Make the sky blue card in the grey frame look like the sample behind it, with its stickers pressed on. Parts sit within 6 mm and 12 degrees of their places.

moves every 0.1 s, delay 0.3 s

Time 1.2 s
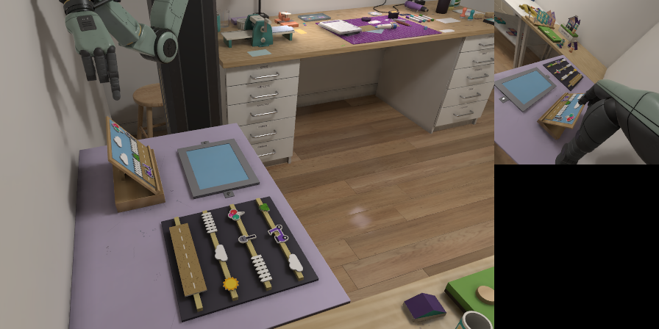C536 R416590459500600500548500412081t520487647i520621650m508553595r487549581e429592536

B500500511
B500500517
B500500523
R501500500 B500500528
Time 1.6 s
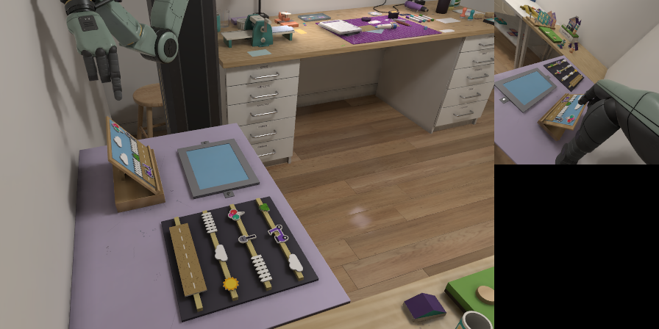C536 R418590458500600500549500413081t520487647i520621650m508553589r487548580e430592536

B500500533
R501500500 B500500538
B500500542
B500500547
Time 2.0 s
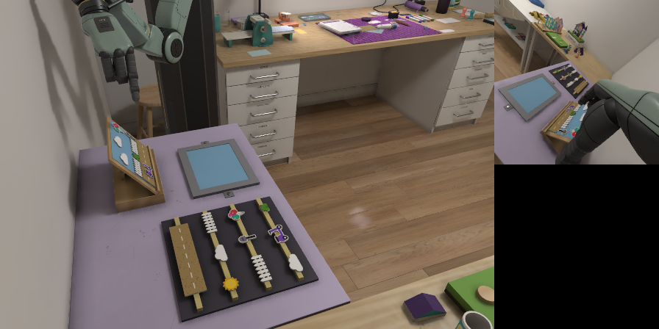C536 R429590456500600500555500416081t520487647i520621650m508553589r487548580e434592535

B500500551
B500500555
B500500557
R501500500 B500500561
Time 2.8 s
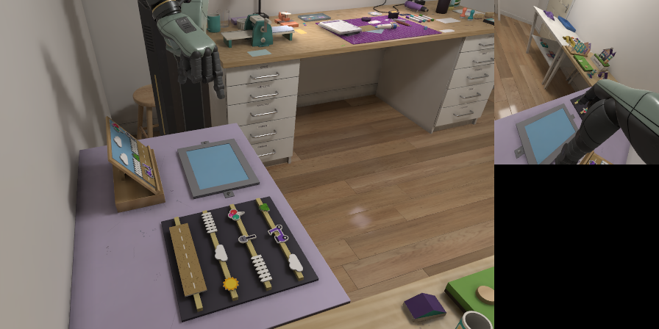C536 R476590457500600500578500438081t520487647i520621650m508553589r487548580e456592533

B500500569
B500500569
B500500569
B500500569
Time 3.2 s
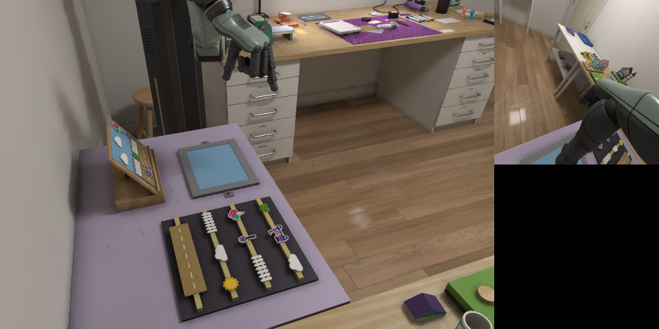C536 R506590465500600500589500455081t520487647i520621650m508553589r487548580e470592536

B500500568
B500500566
B500500565
B500500562
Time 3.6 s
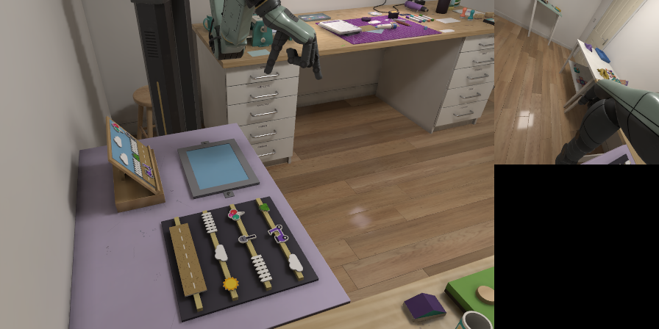C536 R530590478500600500596500472081t520487647i520621650m508553589r487548580e484592542

B500500559
B500500556
B500500552
B500500548
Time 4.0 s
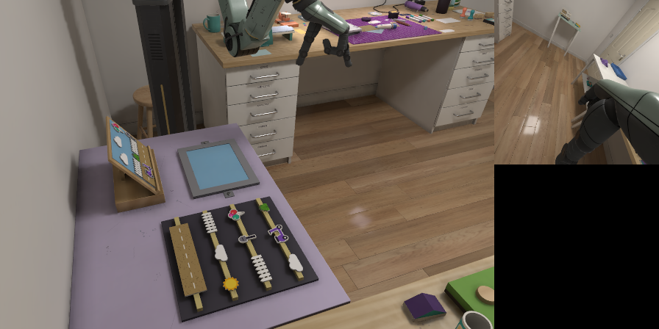C536 R554590496500600500600500492081t520487647i520621650m508553589r487548580e496592550

B500500545
B500500540
R499499500 B500500535
B500500530
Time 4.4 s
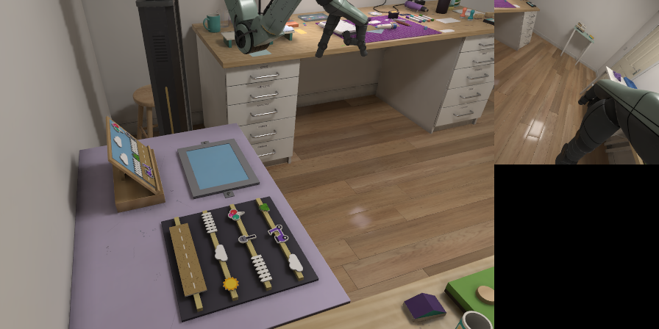C536 R571590516500600500600500510081t520487647i520621650m508553589r487548580e504592558

B500500525
R500500499 B500500519
B500500514
R499500499 B500500509
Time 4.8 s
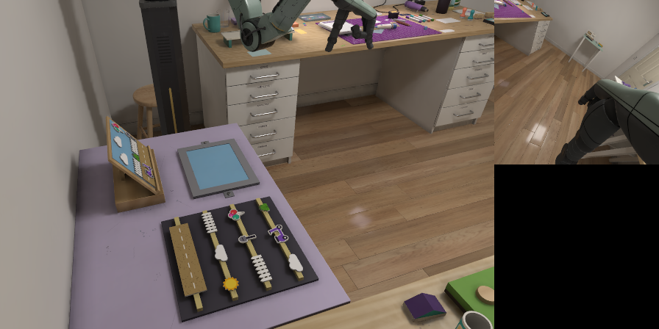C536 R579590529500600500598500520081t520487647i520621650m508553589r487548580e509592564

hold
R500500500 B502500497
B506500492
B511500487
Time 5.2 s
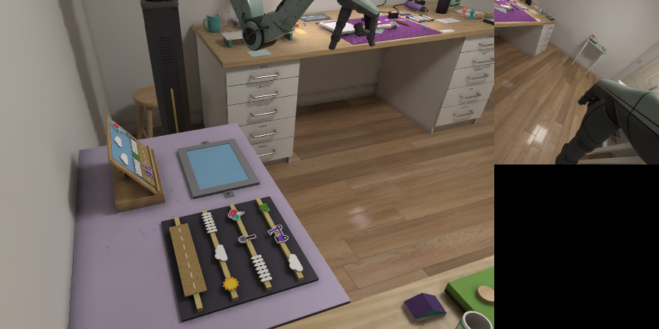C536 R582590534500600500597500524081t520487647i520621650m508553589r487548580e510592566

B515500482
B518500477
R500500499 B522499473
R499500499 B526499468
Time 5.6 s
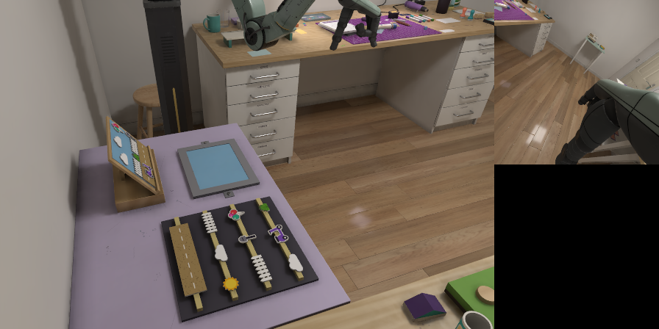C536 R583590532500600500598500522081t520487647i520621650m508553589r487548580e512592566

B530499465
B533499462
B536499457
B539498452
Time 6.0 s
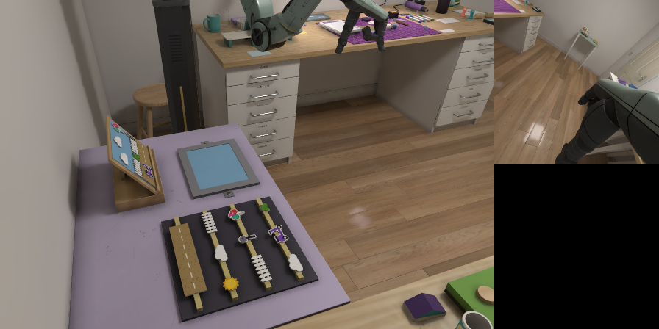C536 R585590523500600500599500514081t520487647i520621650m508553589r487548580e518592563

B542498448
B546498447
B548497444
B550497440
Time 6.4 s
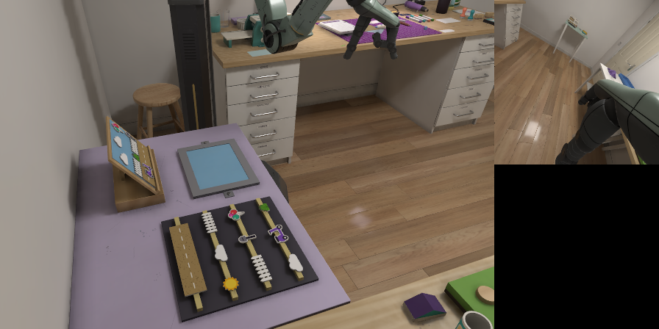C536 R590590506500600500600500499081t520487647i520621650m508553589r487548580e527592557

R499500499 B552497439
B554497438
B555496434
B556496433
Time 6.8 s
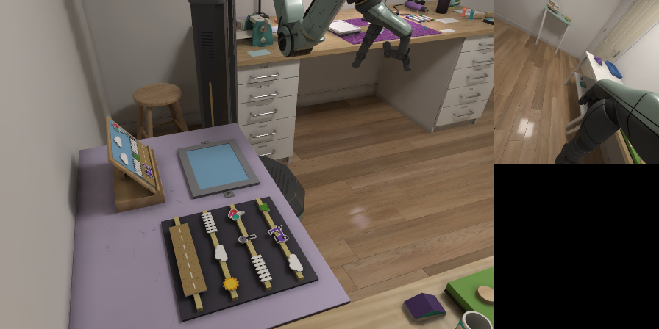C536 R592590487500600500598500481081t520487647i520621650m508553589r487548580e539592547

B557496433
B559496432
B559496431
B559496431
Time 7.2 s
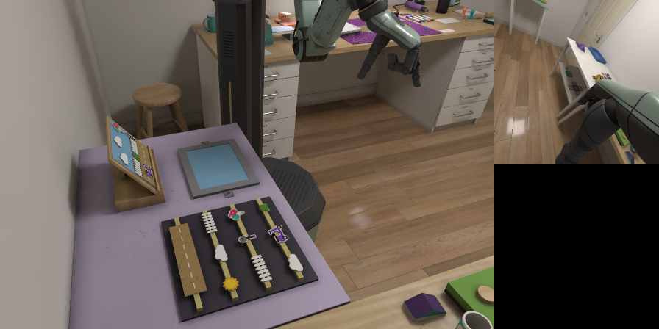C536 R589590464500600500592500461081t520487647i520621650m508553589r487548580e549592534

B558496431
B558496432
B557496433
B556496434
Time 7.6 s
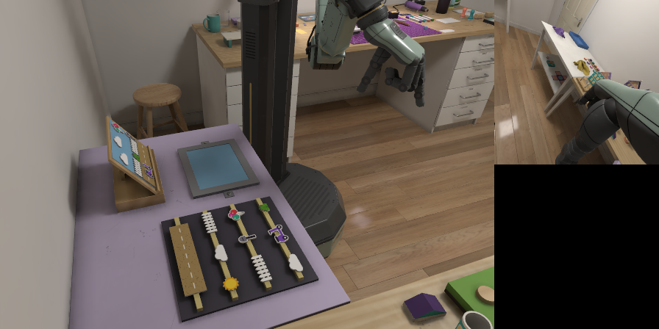C536 R581590440500600500582500442081t520487647i520621650m508553589r487548580e558592518

B555496436
B554496437
B551496440
R500500500 B549497443
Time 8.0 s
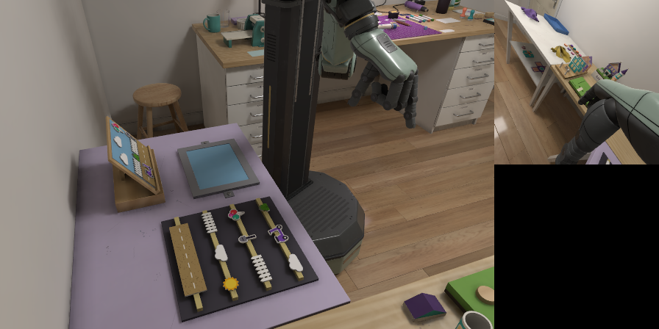C536 R569590420500600500568500427081t520487647i520621650m508553589r487548580e563592500

B547497446
B544497448
B542497451
B539497456
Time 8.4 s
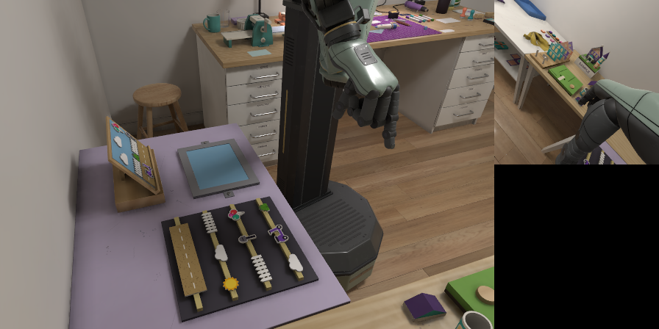C536 R555590404500600500553500415081t520487647i520621650m508553589r487548580e564592484

B536498461
B532498466
B529498470
B525499474
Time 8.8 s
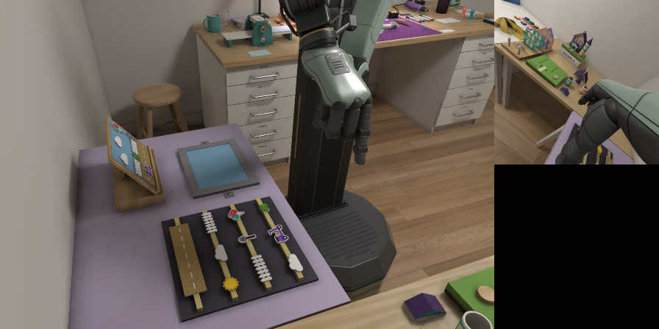C536 R541590394500600500539500408081t520487647i520621650m508553589r487548580e562592471

R500500500 B521499480
R501500500 B517499483
B514499487
R501499501 B510499491
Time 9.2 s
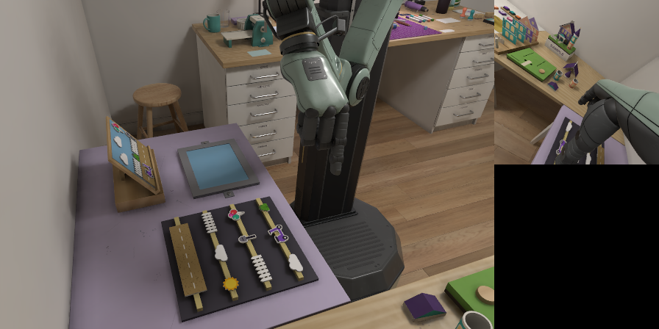C536 R532590388500600500530500405081t520487647i520621650m508553589r487548580e560592462

B505499494
hold
hold
hold
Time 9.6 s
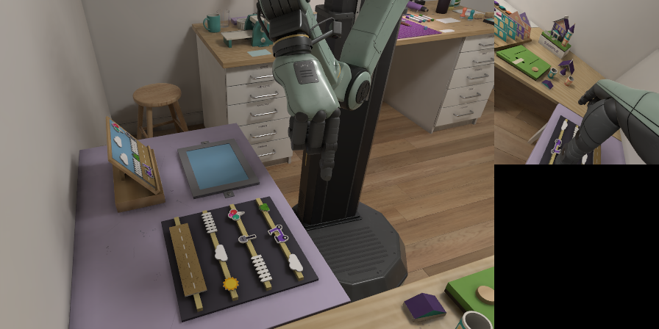C536 R528590385500600500526500403081t520487647i520621650m508553589r487548580e559592457

hold
hold
hold
hold
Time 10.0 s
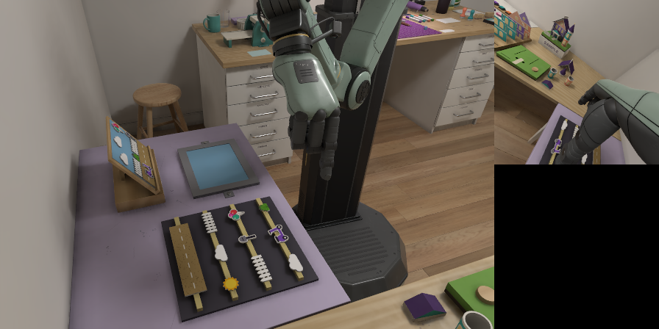C536 R528590385500600500526500403081t520487647i520621650m508553589r487548580e559592457

hold
hold
R493500498500504500500t500501500i499500500 B500500500
R485500496501509500500t500504501i500497500
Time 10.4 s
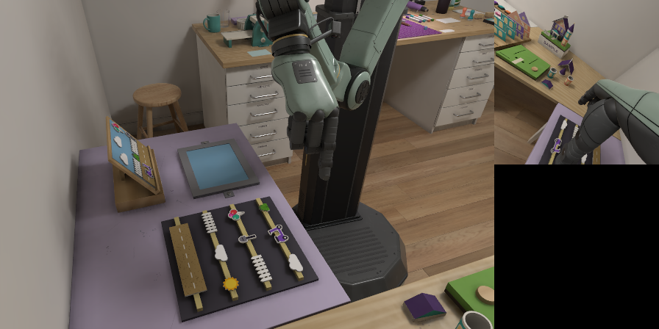C536 R528590385500600500526500403081t520487647i520621650m508553589r487548580e559592457

R478501495501514499500t500507501i500494500
R473502494501517499500t500509501i500491500
R471504494502518499500t500511501i500490500
R472504494502518500500t500511500i500490500
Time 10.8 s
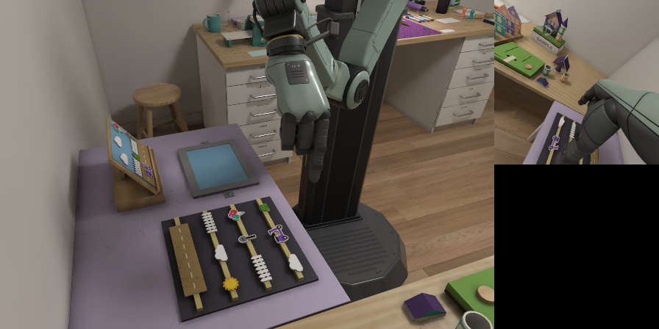C536 R523590384500600501517501401077t520489648i520618650m508553589r487548580e558591457

R472505494501518500500t500511500i500489497
R472507494501517500500t500510499i500489491
R473509494501517500500t500508496i501490486
R474509494501518500500t500510490i502491484
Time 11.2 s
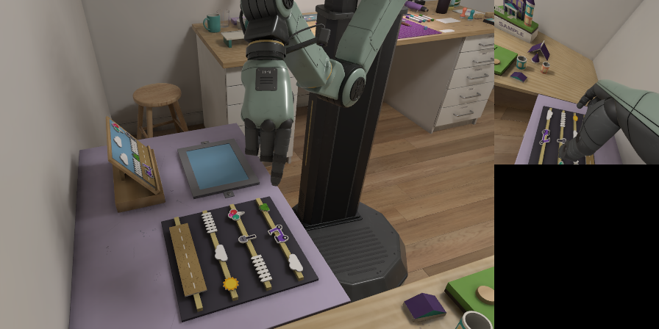C536 R511592381503600503490504401058t520503649i520606650m508553589r487548580e555589455

R474510494502518500500t501511483i501497492
R474512494502518500500t502509483i501496494
R475514494501518501500t501504490
R476515494501518501500t500502498i500500499
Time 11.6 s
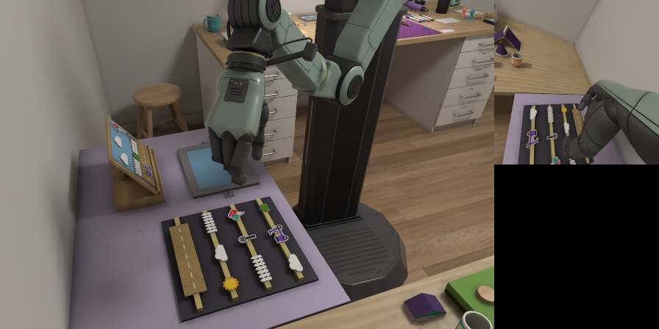C536 R499596378506600505464506407037t520516643i521591634m508553589r487548580e553587454

R477517494501518500500t500505499i501496498m500500499r500500498
R478519495501518500500t500500499i500499500m500499500r500500499
R480521496502517500500t500500499
R481522496502517500500t501504498i501495499m500500498r500500498
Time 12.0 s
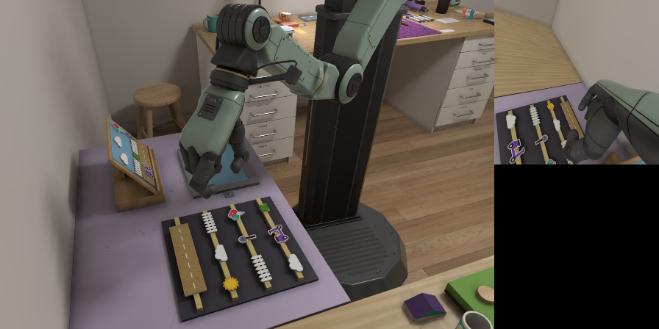C536 R490601376508600505443509418030t522522630i522589630m508553589r487548580e552585452

R484523496501518500500t501500500i500501500m500500501r500500501
R487525497501518500500m500500501
R490527497502518500500t500498501
R492527498502517501500
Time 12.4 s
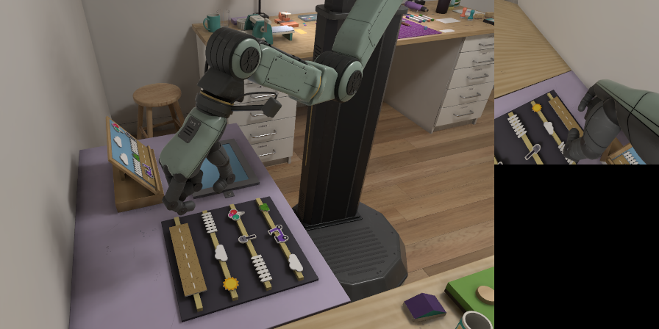C536 R480611373511599506422512439024t522526628i523585630m508552588r487548578e551582449

R495522499501514501500
R499515500500509500500
R500507500500505501500
hold
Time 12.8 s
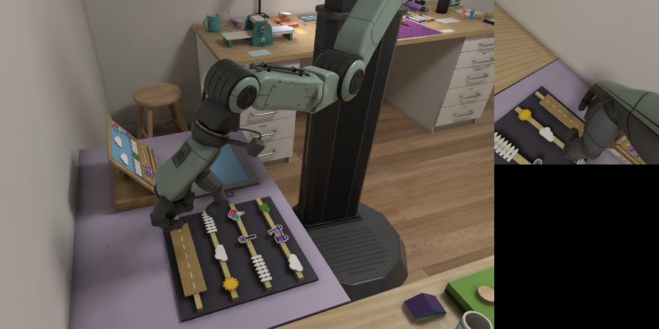C536 R475623372513599505409514461027t522524629i522588630m508552590r487548580e551581447

hold
hold
R502513499
R504527498500500499500
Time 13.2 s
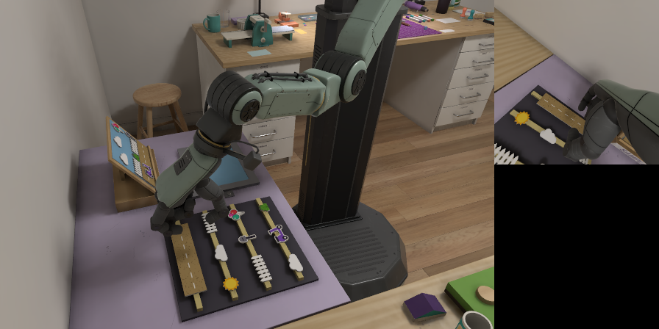C536 R475625372513599504406513468027t522525629i522588630m508552590r487548580e552581446

R506532497
R505529497
R503521499
R501511500
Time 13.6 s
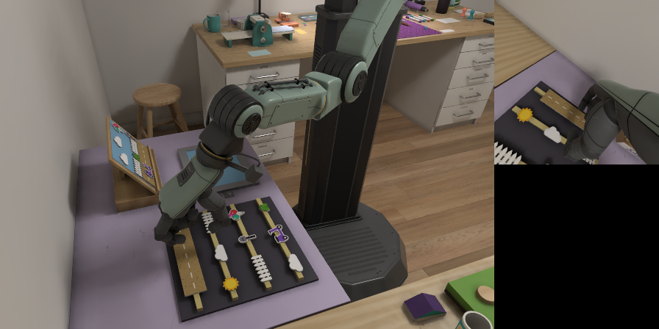C536 R476631372513599505406514468027t522525629i522588630m508552590r487548580e552582446

R500505500
R500504500
hold
hold
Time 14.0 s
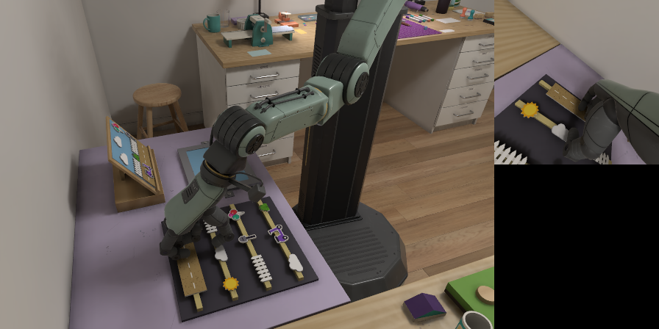C536 R477640371513599505406514468027t522525629i522588630m508552590r487548580e554583447

R501498501i500501502
R500494500500500500500
R493495498495501502500
R486499496489501504500
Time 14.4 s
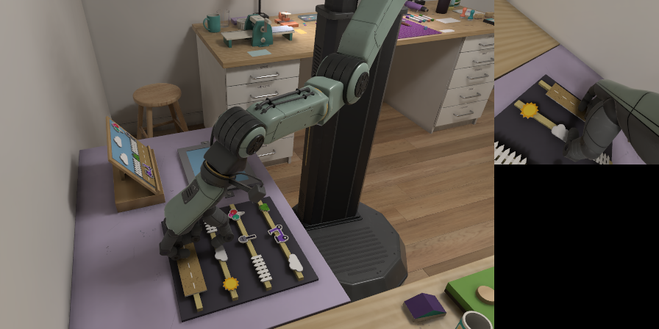C536 R477641371513599504406513468026t522525629i522587629m508552590r487548580e554583447

R483503496486501505500i500500499
R484504496487501505500
R491506498492500503500
R497506499
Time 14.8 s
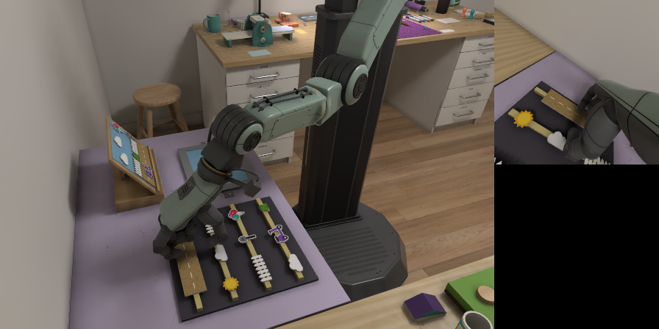C536 R473640369509599494406507468027t522524629i522588631m508552590r487548580e554584449

R500504499
hold
hold
hold
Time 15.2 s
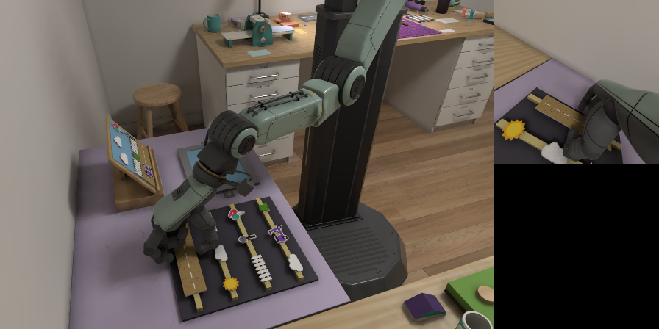C536 R469642368506599484406501467027t522524629i522588630m508552590r487548580e554586452

Rt500504499i500497500
Rt500505499i500495500
Rt500505500
Rt500503500i501495500
Rt500498500i500499500
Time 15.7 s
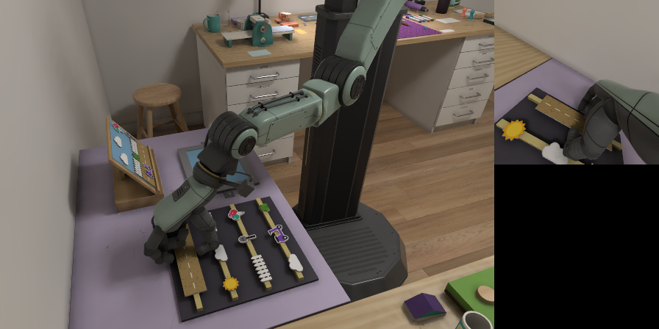C536 R469642368506599484405500467024t522526629i522587630m508552590r487548580e554586452

Rt500500499i500499499m500500498r500500498
Rt500501499i500498499m500499496r500500496
Rt500504499i500497499
Rm500500496r500500496
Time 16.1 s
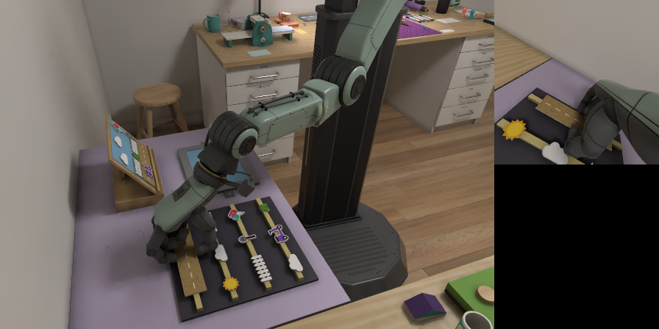C536 R470642368506599484405500467021t522528629i523582630m508552590r487548580e554586452

Ri500497499m500500496r500500497
Rm500500496r500500497
Rm500500496r500500497
R500499500m500500496r500501497
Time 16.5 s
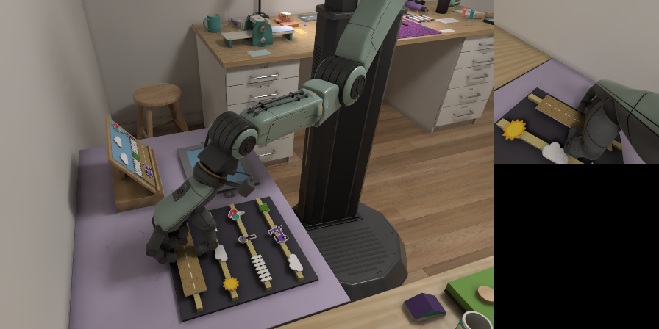C536 R470642368506599484406500467019t522529629i523582630m508552585r487549575e554586452

R500497500
R500494500i501496499m500501498r500501498
R500491500
R500491500m500502499r499501498
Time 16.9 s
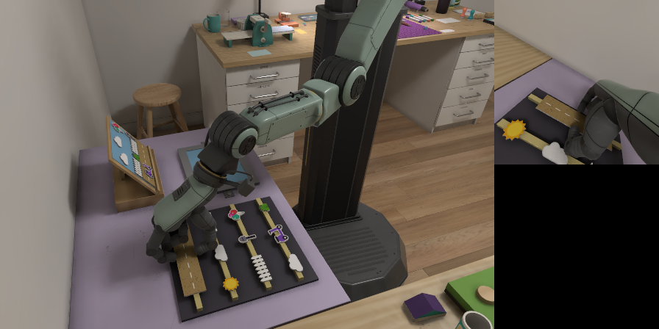C536 R470642368506599484405500467019t522529629i523583630m508552580r487549571e554587452

hold
hold
hold
R503497512
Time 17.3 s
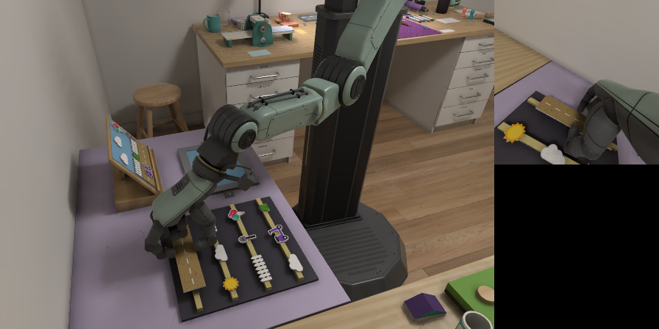C536 R469638368506599484405500467020t522529629i523583630m508553578r486550569e554586452

R507494526
R510496538
R511498545
R512500548500501500500
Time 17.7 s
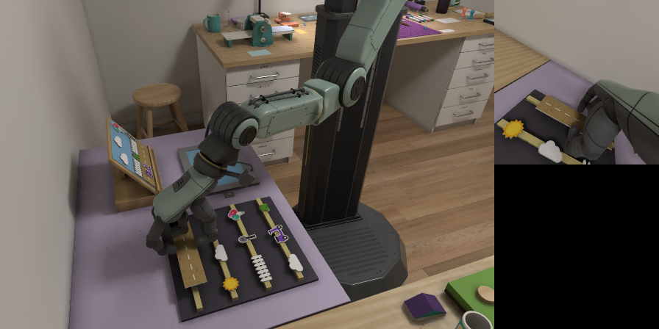C536 R470638370506599484405500467020t522529629i523583630m508554578r486551569e555588454

R512501549
R512501549
R512500548
R512500549
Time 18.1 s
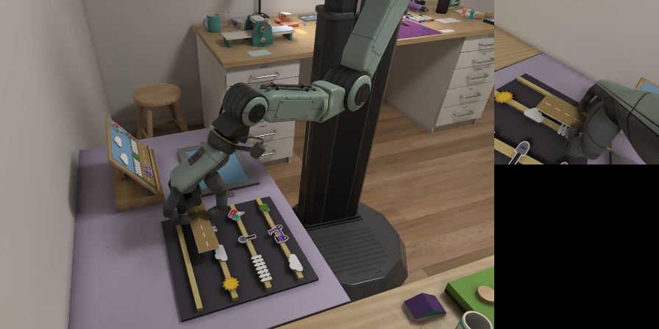C536 R475637391505598483405499468020t522529629i523583630m508554578r486551569e563597467

R511501549
R512501549
R512500549
R512500549
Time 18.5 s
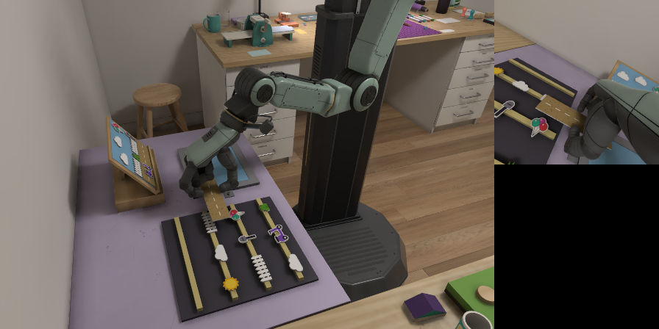C536 R480637412505598483405499468020t522529629i523583630m508554578r486551569e572604480

R512501548
R511505548
R511509545
R508513532
